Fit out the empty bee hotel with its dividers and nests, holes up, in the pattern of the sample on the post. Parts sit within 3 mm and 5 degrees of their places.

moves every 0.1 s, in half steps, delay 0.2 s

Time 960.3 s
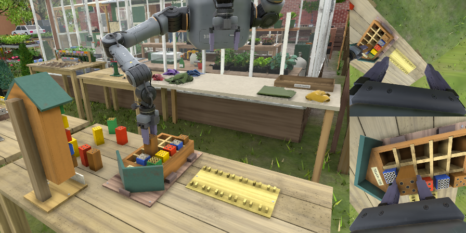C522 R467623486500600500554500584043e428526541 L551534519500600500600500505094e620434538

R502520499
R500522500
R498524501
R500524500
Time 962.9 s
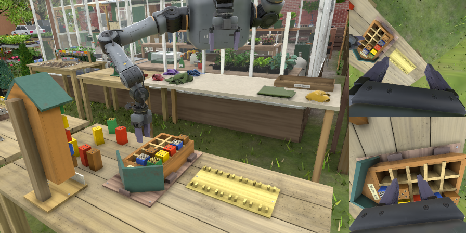C522 R456628503500600499549501587048e421523553 L551534519500600500600500504094e620434538

R444502587502492499500
R444502587502492499500
R443502586500492500500
R441502587500492500500
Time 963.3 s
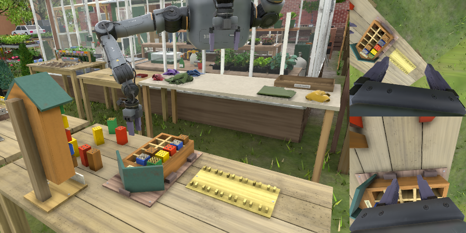C522 R443628522500600500544500590048e414513569 L551534519500600500600500505094e620434538

R441502587500492500500
R443502586500492500500e497452551
R443504586500492500500
R445504585500492500500
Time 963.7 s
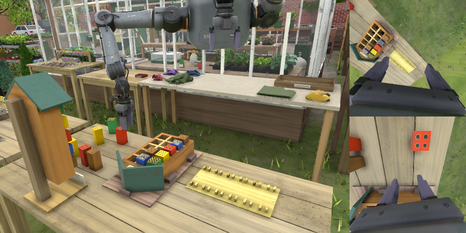C522 R430629542500600500538500593048e411501582 L551534519500600500600500505094e620434538

R444504587500490500500
R443504589500490500500
R443504589500492500500
R443504586500492500500
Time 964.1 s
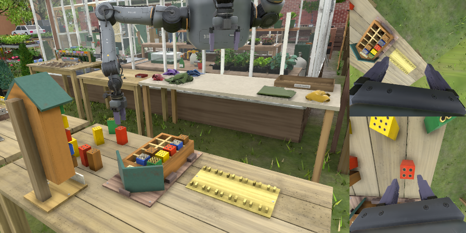C522 R417629561500600500531500595048e412491590 L551534519500600500600500505094e620434538

R443504586500492500500
R443506586500492500500e502494509
R445506585500492500500e501502507
R455508572500494500500e498510501
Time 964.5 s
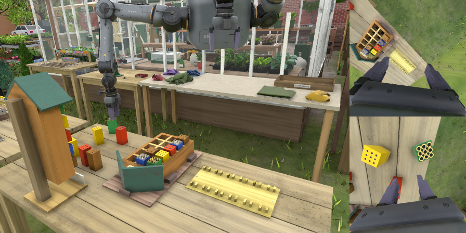C522 R404630581500600500525500597048e413486593 L551534519500600500600500505094e620434538

R467508552
R481506531500498500500
R490504513
hold
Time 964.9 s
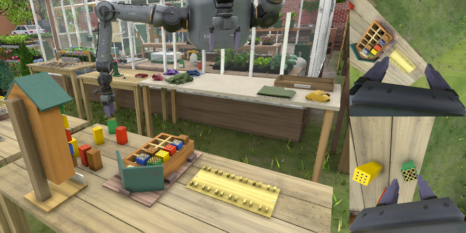C522 R395632595501600500522500598048e412488594 L551534519500600500600500505094e620434538

R502500499
hold
R503512500501494502520
R506534501500482500500
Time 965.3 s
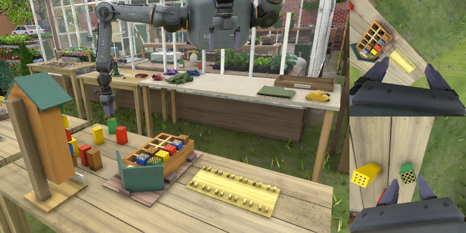C522 R395632596501600500521500598048e412489593 L551534519500600500600500505094e620434538

R506548501500480500500
R503554500
R500542500498496501500
R501520502
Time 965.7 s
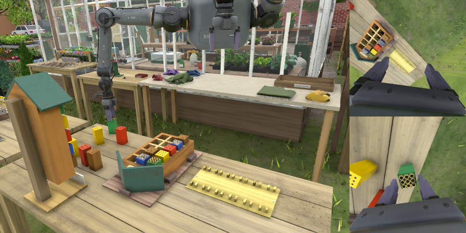C522 R396640596500600500510500599060e411495590 L551534519500600500600500505094e620434538

hold
hold
hold
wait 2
R500500500500500500460
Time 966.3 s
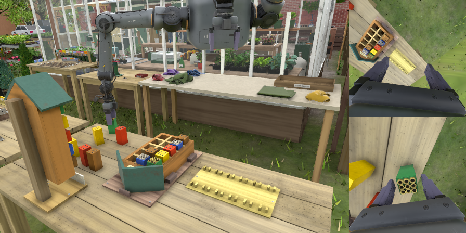C522 R396644596500600500509500600068e411501587 L551534519500600500600500505094e620434538

R500500500500500500460
R500500500500500500460
hold
R500500500500500500460
R500500500500500500490
R500488500500500500490
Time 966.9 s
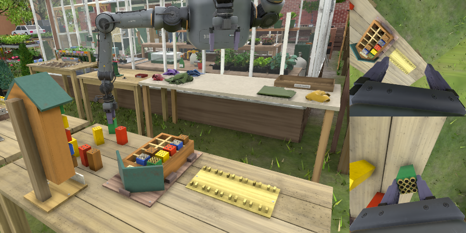C522 R396644596500600500509500600044e411501587 L551534519500600500600500505094e620434538

R500464500500500500490
R499438498500502500500
R502416496500504500500
R514410482500506500500
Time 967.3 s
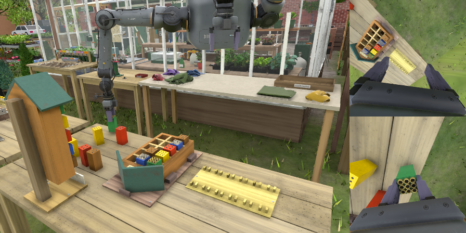C522 R396639596500600500510500600043e411497589 L551534519500600500600500505094e620434538

R532420460502508499500e522422541
R547438440500510497500e520442528
R555454431499510498500e514462514
R561466426500510500500
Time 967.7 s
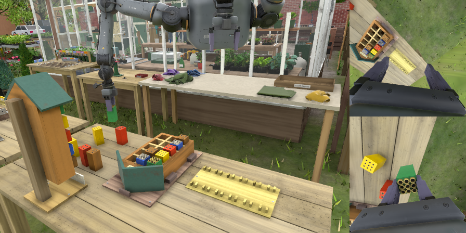C522 R401621590500600500515500599043e415478598 L551534519500600500600500505094e620434538

R563476422500512500500
R564484419500510500500
R565488421500510500500
R565492421500510500500
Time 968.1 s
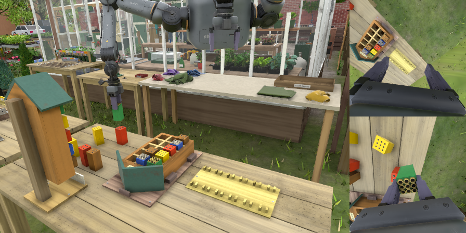C522 R414613573500600500523500597043e417473599 L551534519500600500600500505094e620434538

R564494419499510498500
R564496419499512498500
R565498421500512500500
R566500419500510500500
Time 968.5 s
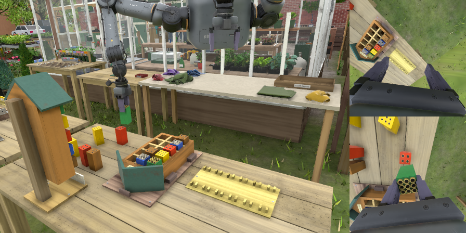C522 R429612555500600500531500595043e415478595 L551534519500600500600500505094e620434538

R566502419500510500500
R565504421500510500500
R564506419500510500500
R564506419500510500500
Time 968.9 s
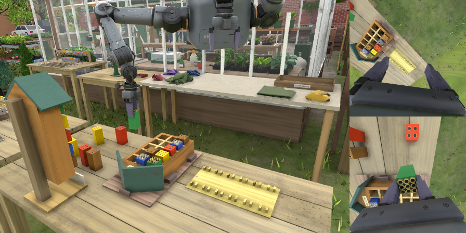C522 R443612537500600500539500592043e412492586 L551534519500600500600500505094e620434538

R565508421500510500500
R565510421500512500500
R565512421500512500500e532570418
R563512422500510500500
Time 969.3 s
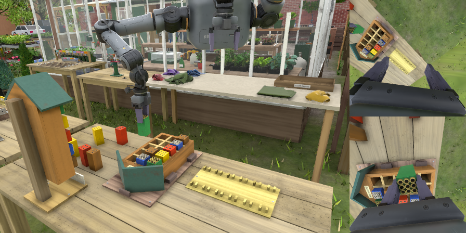C522 R458613519500600500546500589043e413511571 L551534519500600500600500505094e620434538

R562514423500510500500
R550518440500508500500e539530433
R530522461
R512520480
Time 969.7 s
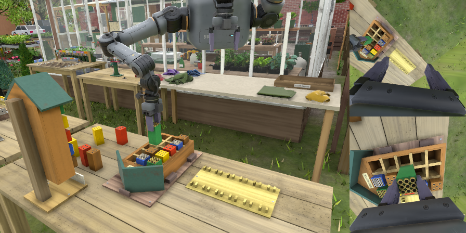C522 R472617502500600500553500585043e422525553 L551534519500600500600500505094e620434538

hold
hold
R500498500
hold
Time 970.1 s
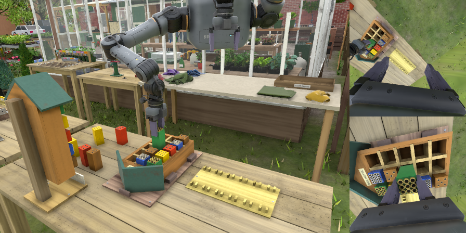C522 R475620498500600500554500584043e426528547 L551534519500600500600500504094e620434538

hold
R500510500
R500518500499500498500
R500520500
R500518500
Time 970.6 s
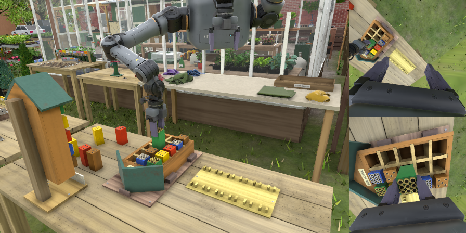C522 R475621498500600500554500584043e426528547 L551534519500600500600500505094e620434538

R502520499
R500520500
R498522501
R500524500
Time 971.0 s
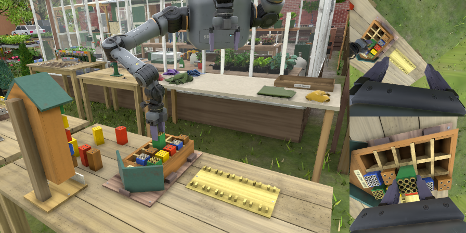C522 R475626498501600500554500584043e426530547 L551534519500600500600500505094e620434538

R500524500
R500524500
R500524500
R500524500
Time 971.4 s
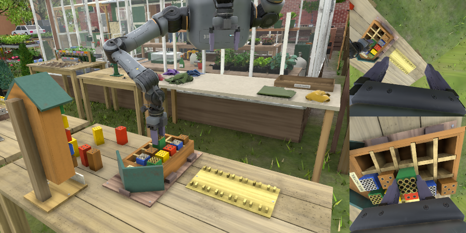C522 R475631498501600499554500584043e427532547 L551534519500600500600500505094e620434538

R500524500
R500524500
R500522500
R500518500
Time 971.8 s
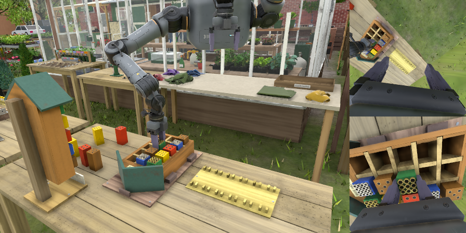C522 R475637498501600499554500584043e429535546 L551534519500600500600500505094e620434538

hold
hold
R500502500500500500510
R498502501500500500505
hold
